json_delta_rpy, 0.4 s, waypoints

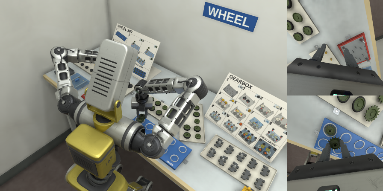R 310 -15 93, 0 0 -100, 48 -88 0, 31. L 403 216 121, 0 0 -100, -61 79 0, 58. Base. Camera -424 -460 1045, 63 37 -68, 51 -86 0

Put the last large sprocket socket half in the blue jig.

{"right": {"position": {"x": -45.2, "y": 38.5, "z": -14.0}, "rotation": {"roll": 0.2, "pitch": 0.2, "yaw": 0.0}, "grip": 0.00}, "left": {"position": {"x": 0.0, "y": 0.0, "z": -0.1}}, "base": {"forward": 0.1, "left": 0.0, "turn_left": 0.0}}
